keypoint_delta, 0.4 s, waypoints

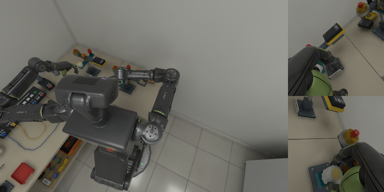R -192 812 574, 1 100 -1, -33 1 94, 31, tips 14 23 124, 24 69 125, 6 69 125, -10 43 56, -22 42 51. L -501 720 561, 1 100 0, -51 1 -86, 45, tips 15 -16 124, 24 -77 125, 6 -77 125, -10 -40 66, -22 -39 59. Base. Camera 1017, -1 88 48, 100 1 0

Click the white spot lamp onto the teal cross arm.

R500509500495500514505499485t505540484i497479493m499480492r500500500l501499501 L500500500498500496502500504t500500500i500499500m500499500r500500500l500500500 B500500500
